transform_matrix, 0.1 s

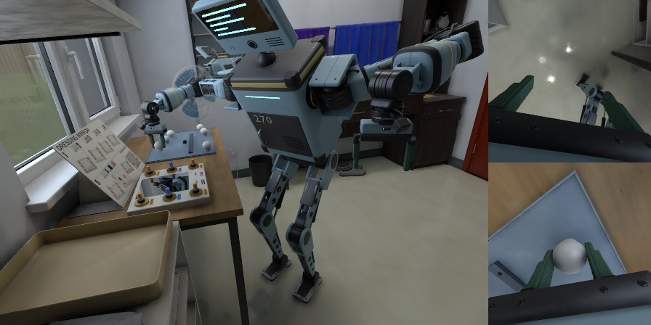R 328 -626 63, -1 -2 -100, 56 -83 1, 48. L 237 460 172, -1 1 -100, 41 -91 -1, 110. Base. Camera 927 646 474, -64 -66 -39, -69 72 -9
right matrix: 0.826 0.563 -0.008 0.328 0.563 -0.826 -0.019 -0.626 -0.017 0.011 -1.000 0.063; gripper: 0.048
left matrix: 0.911 0.412 -0.010 0.237 0.412 -0.911 0.006 0.460 -0.007 -0.009 -1.000 0.172; gripper: 0.110
base: 0.000 0.000 0.000

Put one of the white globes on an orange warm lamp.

right matrix: 0.749 0.663 -0.011 0.348 0.663 -0.749 -0.010 -0.601 -0.015 0.000 -1.000 0.100; gripper: 0.040
left matrix: 0.911 0.412 -0.010 0.237 0.412 -0.911 0.006 0.460 -0.007 -0.010 -1.000 0.172
